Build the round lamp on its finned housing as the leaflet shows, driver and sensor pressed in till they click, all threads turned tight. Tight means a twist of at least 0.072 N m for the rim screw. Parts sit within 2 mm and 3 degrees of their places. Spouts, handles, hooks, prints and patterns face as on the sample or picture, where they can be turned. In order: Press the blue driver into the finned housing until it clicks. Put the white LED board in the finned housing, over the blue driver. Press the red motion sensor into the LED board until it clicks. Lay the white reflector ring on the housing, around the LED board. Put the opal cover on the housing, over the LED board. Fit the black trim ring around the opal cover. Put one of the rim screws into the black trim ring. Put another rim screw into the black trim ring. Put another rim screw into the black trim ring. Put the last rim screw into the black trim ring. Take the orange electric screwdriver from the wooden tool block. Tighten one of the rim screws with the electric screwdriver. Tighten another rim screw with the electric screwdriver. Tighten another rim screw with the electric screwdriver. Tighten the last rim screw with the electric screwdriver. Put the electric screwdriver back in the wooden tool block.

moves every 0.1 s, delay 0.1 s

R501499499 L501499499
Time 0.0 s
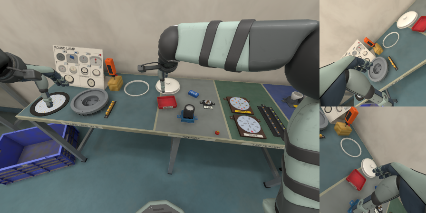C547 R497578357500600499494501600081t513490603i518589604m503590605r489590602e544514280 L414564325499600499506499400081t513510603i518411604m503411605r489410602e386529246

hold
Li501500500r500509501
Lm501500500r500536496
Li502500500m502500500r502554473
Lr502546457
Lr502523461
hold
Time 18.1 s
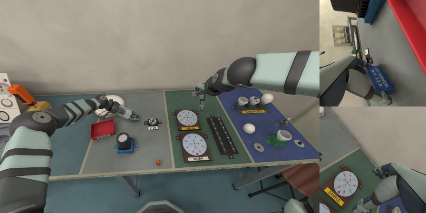C547 R538596349500600499494501600081t513490603i518589604m503590605r489590602e578517273 L455646366535579550418500557050t513503605i512418606m505463562r491466556e409571297

Lt500492502i501507502m500500498r500500498
Lt500485502i500512502m500500497
Lt500484502i500514502r500500497
Lm500500497
Lm500500497r500500498
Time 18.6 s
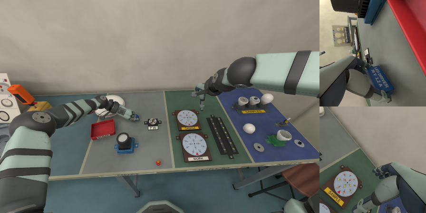C547 R538596349500600499494501600081t513490603i518589604m503590605r489590602e579517273 L455646366535579550418500557047t513501605i513420606m505463560r491466553e409571297

Lr500500498
Lm500500497r500500498
hold
L501498499m500500498r500500498
L501493499m500500498r500499498
L501485499
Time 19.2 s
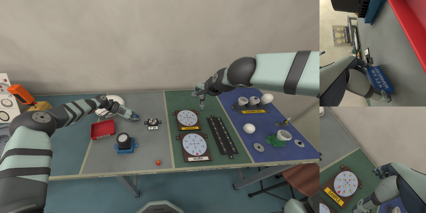C547 R538596349500600499494501600081t513490603i518589604m503590605r489590602e578517273 L456646366535579550418500557047t513501606i513421607m505463555r492466550e409571297

L500475499
L500470498499499499500m500499498r500499498
L500479498495495497500
L500492499490490495500
L500498500487488494500
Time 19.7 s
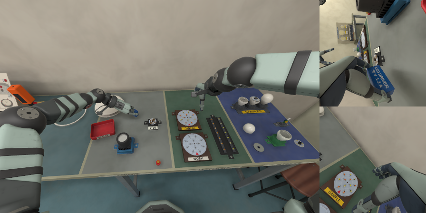C547 R538596349500600499494501600081t513490603i518589604m503590605r489590602e578517273 L456635366534581547415506552047t513501606i513421607m505462553r491464547e407564296

L500499501487488493500
L500498500488488493500
L500498499487487494500
L500498499487487494500
L500499499488488494500
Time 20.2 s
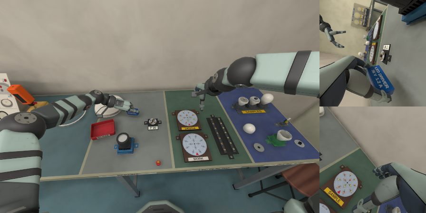C547 R538596349500600499494501600081t513490603i518589604m503590605r489590602e579517273 L456635366534587534407526526047t513501606i513421607m505462552r491464547e404569295

L499498500488488494500
L499499500487488493500
L500499500488488493500
L500499499488488494500
L500498499487488494500
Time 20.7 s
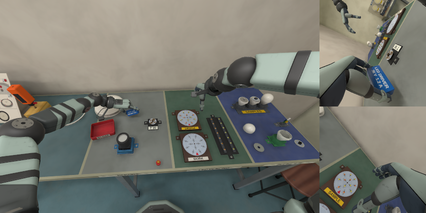C547 R538596349500600499494501600081t513490603i518589604m503590605r489590602e579517273 L455635367538590523408539500047t513501606i513421607m505462552r491464547e401574293

L500498499487488494500
L499499500488488494500
L499499500488488494500e495510495
L500499500488488494500
L499499499488488493500
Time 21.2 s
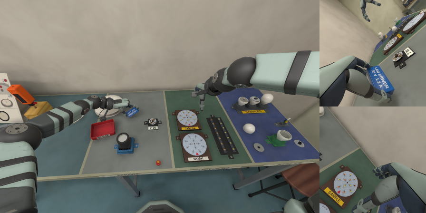C547 R538596349500600499494501600081t513490603i518589604m503590605r489590602e579517273 L455635367545589509418545466047t513501606i513421607m505462552r491464547e398577291

L499499499487488493500
L499499500487488494500
L500499499488488494500
L500498499488488494500
L499499499487487494500
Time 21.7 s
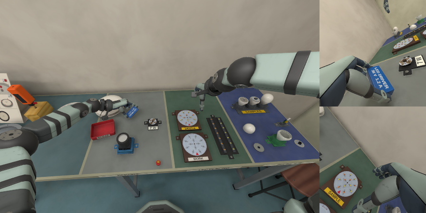C547 R538596349500600499494501600081t513490603i518589604m503590605r489590602e579517273 L455635367555584500434543438047t513501605i513421607m505462552r491464547e395581288

L499499500487488494500
L500499499488488494500
L499499499488488494500
L499500499487488493500t502487501
L499500499487488493500
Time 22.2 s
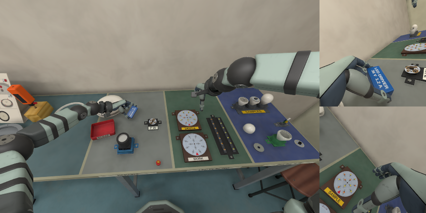C547 R538596349500600499494501600081t513490603i518589604m503590605r489590602e579517273 L455635367564576494456531416047t512501605i512421606m505462552r491464547e392582285

L500499499488488494500
L500499499488488494500
L500500499487488494500
L499500499487487494500
L499501499488488494500
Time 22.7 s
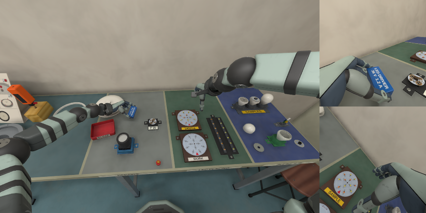C547 R538596349500600499494501600081t513490603i518589604m503590605r489590602e579517273 L455636367575566493480512403047t513501605i512421606m505462552r491464547e390584283

L500504499490490495500e500509499
L501517499494494497500
L500527499
L501526499
L501519499
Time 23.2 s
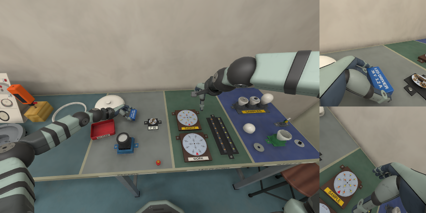C547 R538596349500600499494501600081t513490603i518589604m503590605r489590602e579517273 L455644367579561494492500400047t513501605i512421606m505462552r491464547e390589283

L501509499
L500502499500500500500t499488501
L501501498
hold
L500499499
Lt497488501
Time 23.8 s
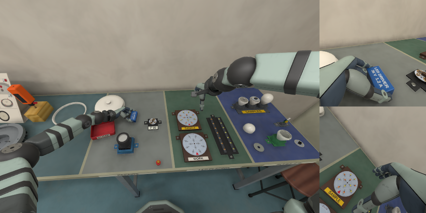C547 R538596349500600499494501600081t513490603i518589604m503590605r489590602e579517273 L455647368579561494492500400047t515501605i512421606m505462552r491464547e392591283

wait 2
Lt497490501i501509501
Lt499496501i500504501
Lt501500500i500499500
Lt501501500
Lt500501500i500501500
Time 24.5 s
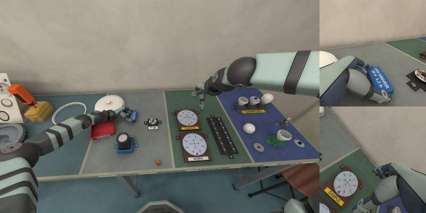C547 R538596349500600499494501600081t513490603i518589604m503590605r489590602e578517273 L455647368579561494493500400050t515502605i512418606m505462552r491464547e392591283

Lt499501500i500501500
Lt499502500i500499500
Lt498504499i500495499m500501502r500501502
Lt497505499i500492498m500501506r500501504
Lt497505498i501492497m500502506r500501504
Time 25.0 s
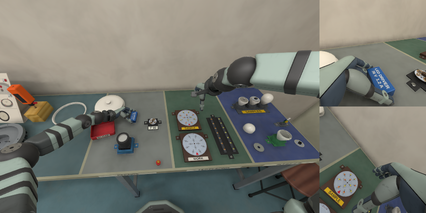C547 R538596349500600499494501600081t513490603i518589604m503590605r489590602e578517273 L455647367579561494492500400055t515507604i512417606m505463553r491465548e391591283

Li501495499m500501506r500501505
Lt499501500m500500505r500501504
Lr500501504
Lt500499500
hold
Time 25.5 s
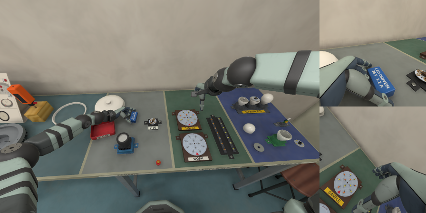C547 R538596349500600499494501600081t513490603i518589604m503590605r489590602e578517273 L455647367579561494493500400061t512511603i513411604m505464562r492466555e391591283

hold
hold
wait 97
L501493499
L501487499
L500483498501502501500
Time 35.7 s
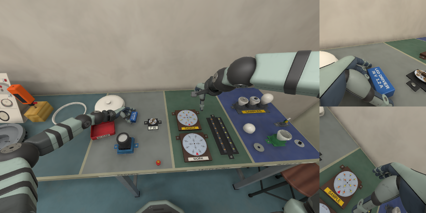C547 R538596349500600499494501600081t513490603i518589604m503590605r489590602e579517273 L455646367579561494493501400061t512510603i513411604m505464562r492467555e391591283

L501483498502504502500
L501487499505509505500
L501493499507513507500
L502496500508515507500
L502496499509515507500
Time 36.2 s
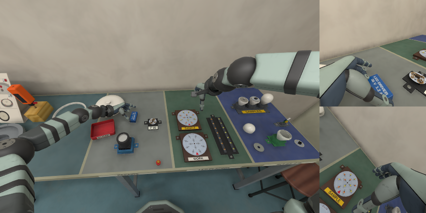C547 R538596349500600499494501600081t513490603i518589604m503590605r489590602e579517273 L455640367574566489480506402061t512510603i513411604m505464562r492467555e391585285

L502496499509514508500
L502496499509515508500
L502497499508515508500
L502497498508514508500
L502496498508514507500
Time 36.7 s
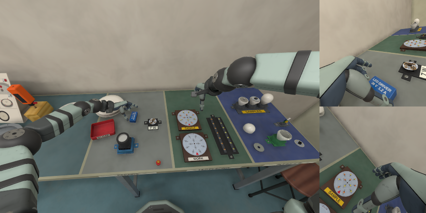C547 R538596349500600499494501600081t513490603i518589604m503590605r489590602e579517273 L455639367559578482452517414061t512510603i513411604m505464562r492467555e397580290

L502496499508515507500
L502497499508515508500
L503497498509515508500
L503497498508514507500
L502497497508514507500
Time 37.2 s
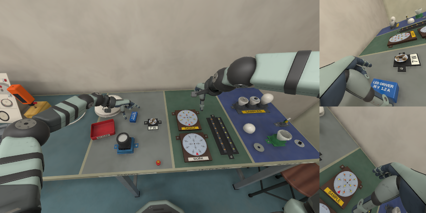C547 R538596349500600499494501600081t513490603i518589604m503590605r489590602e578517273 L455638367542589481428520434061t512510603i513411604m505464562r492467555e403575295

L502496498509514508500
L502497498508515508500
L503497497508515508500
L502498497508514508500
L502499497509515507500
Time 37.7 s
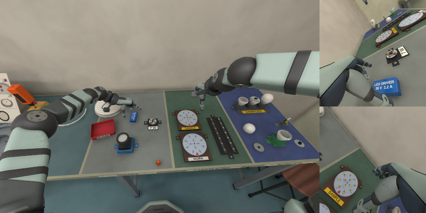C547 R538596349500600499494501600081t513490603i518589604m503590605r489590602e578517273 L456637366524596486410517460061t512510603i513411604m505464562r492467555e410570298

L502500497508515507500
L502502497508515508500
L502502497509514508500
L502502497509514507500
L501502497508514507500
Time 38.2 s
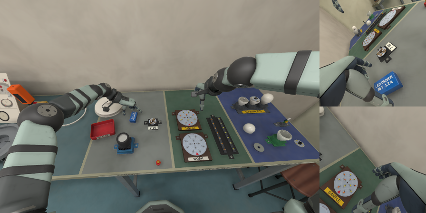C547 R538596349500600499494501600081t513490603i518589604m503590605r489590602e578517273 L456638366510599495401509486061t512510603i513411604m505464562r492467555e416566300

L500502498506511506500
L501501498504508504500
L500500498502504502500
L500499499501501501500
hold
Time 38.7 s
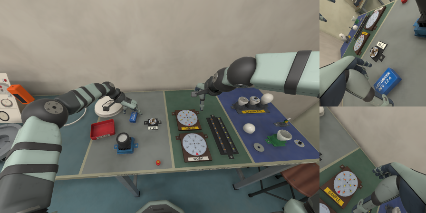C547 R538596349500600499494501600081t513490603i518589604m503590605r489590602e578517273 L456639366500600506400499507061t512510603i513411604m505464562r492467555e420563301

hold
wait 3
Li501500500m500500505
Li503500500m499495521
Li505500501m499475538
Li506500501m500455537
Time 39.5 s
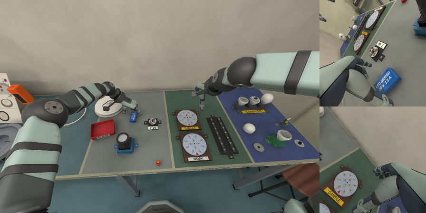C547 R538596349500600499494501600081t513490603i518589604m503590605r489590602e578517273 L456639366499600506400499507061t512510603i514411604m505464568r492467555e420563301

Lm501455522
Lm501467506
Lm501484500
hold
hold
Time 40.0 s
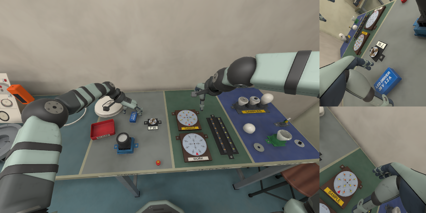C547 R538596349500600499494501600081t513490603i518589604m503590605r489590602e578517273 L456639366499600506400499507081t512510603i520413605m505413605r492467555e420563301

hold
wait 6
L500504498t500497501i500501500m500501500
L499508498t500490501i500504500m500505500
L499511499t500487501i500507500m500508500
L500512500t500486501i500508499m500510500
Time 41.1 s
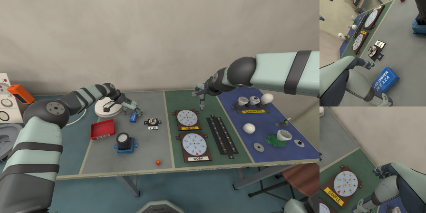C547 R538596349500600499494501600081t513490603i518589604m503590605r489590602e578517273 L456641366499600506400499507081t512507604i520416606m505412605r492467555e420564301

L500511499500500499500t500488500m500511500
L499508499t500494500i500506499m500511500
L499505499t500495500i500504500m500507500
Li500506500m500505500
Li500501500m500501500
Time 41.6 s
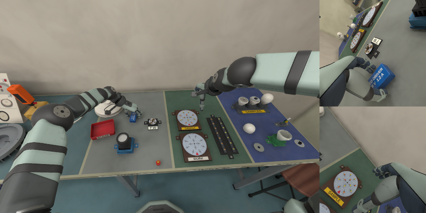C547 R538596349500600499494501600081t513490603i518589604m503590605r489590602e578517273 L456646366500600506400500507052t512491604i520427605m505428605r492467555e421569302

Lt501493500i500503500m500503500r500500499
Lt500498500i500503500r500499500
Lt500496500i500505500m500505500
Lt500497500i500505500m500505500r500500501
Li500505500m500505500
Lt500496500i500505500m500505500
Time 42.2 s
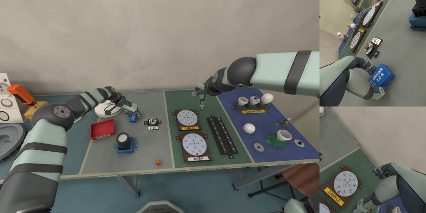C547 R538596349500600499494501600081t513490603i518589604m503590605r489590602e578517273 L456646366500600506400500507041t513486604i520433605m505433605r492466555e421569302

Li500505500m500505500
Lt500501500i500505500m500505500
Li500505500m500502500
Lt500495500i500501500r500500499
Lt501487498i500503499m500503499r500500498
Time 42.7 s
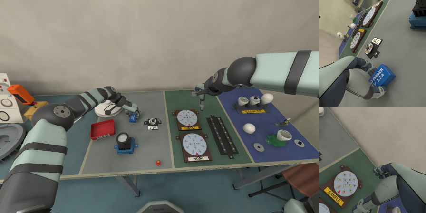C547 R538596349500600499494501600081t513490603i518589604m503590605r489590602e578517273 L456646366500600506400500507035t512486605i520440605m505439605r492466556e421569302

Lt502480496i499505499m500507498r500500497
Li499507499
Lt501482496i499509498m500510497r500500498
Lt501483496r500500498
Lr500500498
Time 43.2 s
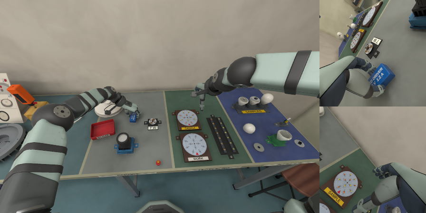C547 R538596349500600499494501600081t513490603i518589604m503590605r489590602e578517273 L456646366500600506400500507031t513483604i520439605m506439605r492466553e421569302

Lm499509497r500500498
L500498498
L500493498r500500498
L500486499
L499476498
L498470497r500499498
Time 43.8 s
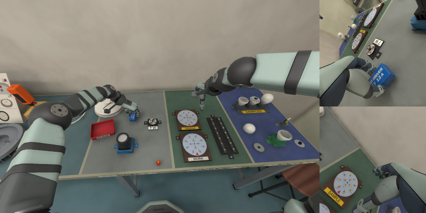C547 R538596349500600499494501600081t513490603i518589604m503590605r489590602e578517273 L456643366500600506400500507031t513483604i520439605m505439605r492466549e421567302

L493473497500494500500
L489482496500488500500
L486490496500485500500e480491490
L486495496500483500500r500499499e479494489
L485497495500482500500
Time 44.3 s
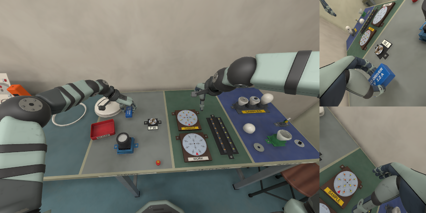C547 R538596349500600499494501600081t513490603i518589604m503590605r489590602e578517273 L451633365499600506401500488031t513483604i520439605m505439605r492465547e414557297

L486496495500482500500
L486496496500482500500
L486496496500482499500
L486496496500482500500
L486497496500482500500
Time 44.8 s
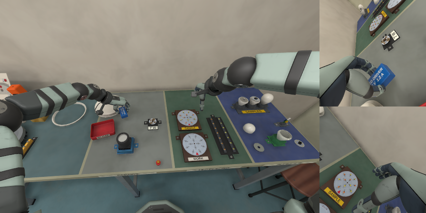C547 R538596349500600499494501600081t513490603i518589604m503590605r489590602e578517273 L443632364497600505410500455031t513483604i520439605m505439605r492464547e403553291

L485497496500482500500
L486497495500482500500
L486496495500482500500
L486496496500482500500
L486497496500482500500
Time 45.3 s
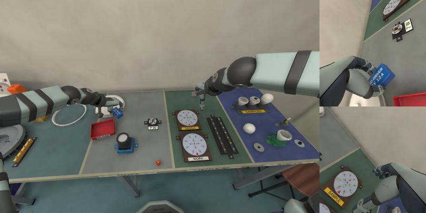C547 R538596349500600499494501600081t513490603i518589604m503590605r489590602e579517273 L435631362495600504431500428031t513483604i520439605m505439605r492464547e396551284

L486497496500482500500
L486496496500482500500e493501494
L486496496500482500500
L486497495500483500500
L486497496500483500500
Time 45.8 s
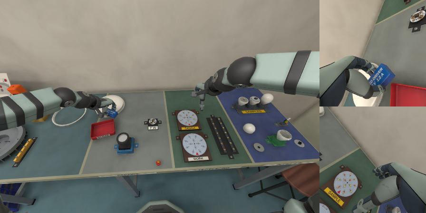C547 R538596349500600499494501600081t513490603i518589604m503590605r489590602e579517273 L428630361495600502456500410031t513483604i520439605m505439605r492464547e392550280

L486497496500482500500
L487496496500482501500
L486496496500482501500
L486496496500482500500
L487496496500482500500
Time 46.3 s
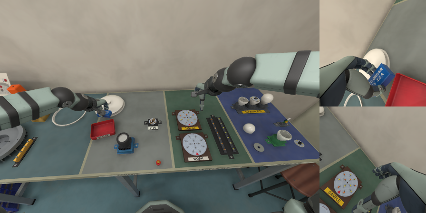C547 R538596349500600499494501600081t513490603i518589604m503590605r489590602e579517273 L420629359493600500489500401031t513483604i520439605m505439605r492464547e391548278

L488497496500483500500
L490498496500487500500
L493498497500491500500
L496498498500495500500
L499498499t500482495r500499500
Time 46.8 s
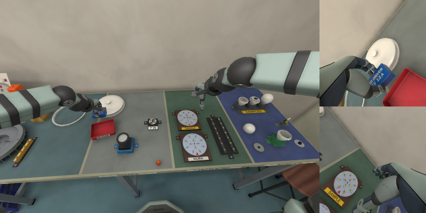C547 R538596349500600499494501600081t513490603i518589604m503590605r489590602e579517273 L413628358494600499516500401031t513483604i520439605m505439605r492464547e392547278

hold
hold
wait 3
L501499499
hold
hold
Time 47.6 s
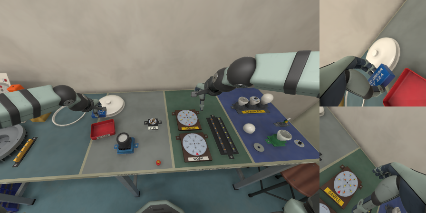C547 R538596349500600499494501600081t513490603i518589604m503590605r489590602e579517273 L413628358494600498517500402031t512483604i520439605m505439605r492463547e392546279

hold
L501499498 B500502500
B499507500
B497514500
B495522500
B493529500
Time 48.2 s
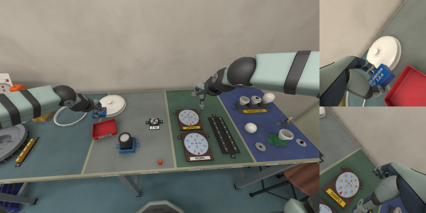C547 R538596349500600499494501600081t513490603i518589604m503590605r489590602e578517273 L413628357494600498517499402031t512483604i520439605m505439605r492463547e392546278

L497499498 B492536500
B491541500
B489546500
B488552500
Lt502482496 B488556500
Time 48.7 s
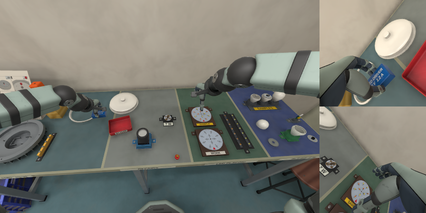C547 R538596349500600499494501600081t513490603i518589604m503590605r489590602e581517274 L413628357494600498517499402031t512483604i520439605m505439605r492463547e394546279

B487560500
B486562500
B485565500
B485566500
B485566500
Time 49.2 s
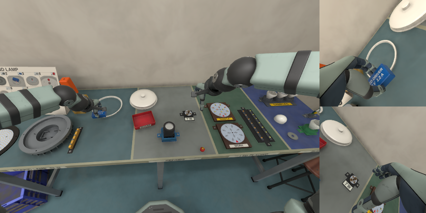C547 R538596349500600499494501600081t513490603i518589604m503590605r489590602e582517274 L413628357494600498517500402031t512483604i520439605m505439605r492463547e396546280

B485565500
B486565500
B487561500
B487558500
B487555500
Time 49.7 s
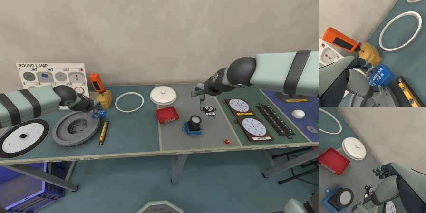C547 R538596349500600499494501600081t513490603i518589604m503590605r489590602e582517274 L413628358494600498517500402031t512483604i520439605m505439605r492463547e396546280

B489550500
B490545500
B491539500
B493532500
B495525500
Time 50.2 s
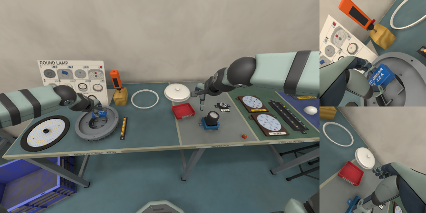C547 R538596349500600499494501600081t513490603i518589604m503590605r489590602e581518274 L414628358494600499517500402031t512483604i520439605m505439605r492463547e395546280

B496518500
B497511499
hold
hold
hold
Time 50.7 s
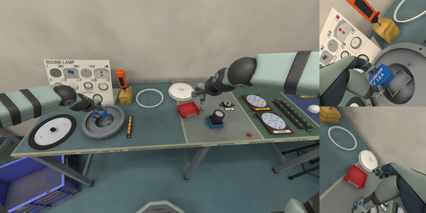C547 R538596349500600499494501600081t513490603i518589604m503590605r489590602e579518274 L414628358494600499517500401031t512483604i520439605m505439605r492463547e393546279

hold
hold
hold
hold
hold
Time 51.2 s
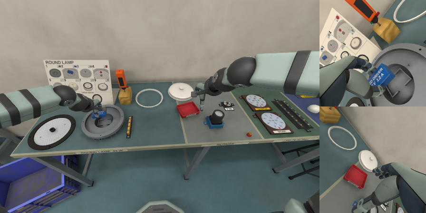C547 R538596349500600499494501600081t513490603i518589604m503590605r489590602e579517273 L413628358494600498517500402031t512483604i520439605m505439605r492463547e393546279

hold
L504498499
L506499500500500501500
L505508500
L503519499
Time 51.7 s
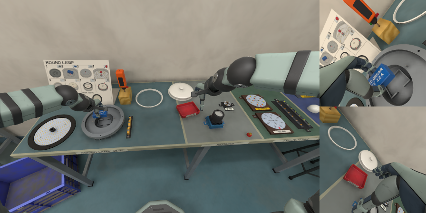C547 R538596349500600499494501600081t513490603i518589604m503590605r489590602e579517273 L415628358493600499517500402031t512483604i520439605m505439605r492463547e393546279

L500524499
L499524499
L500519498
L501512498
L501505499
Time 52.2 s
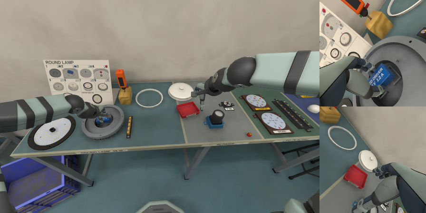C547 R538596349500600499494501600081t513490603i518589604m503590605r489590602e579517273 L415640357493600498517499402031t512483604i520439605m505439605r492463547e394552283

hold
hold
hold
L500501499
L500503499
hold
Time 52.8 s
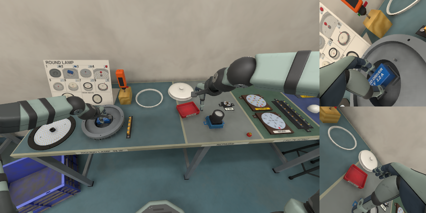C547 R538596349500600499494501600081t513490603i518589604m503590605r489590602e579517273 L415642358493600498517500402031t512483604i520439605m505439605r492463547e394553284

hold
hold
L501500499500499500500
L500502499
L500503499
L500504499501500501500
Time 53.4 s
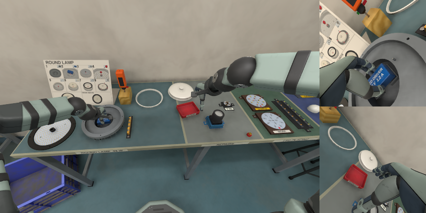C547 R538596349500600499494501600081t513490603i518589604m503590605r489590602e579517273 L415643358493600498518499402031t512483604i520439605m505439605r492463547e395553284

L501504499
L501504499
L500502499
L500501499
hold
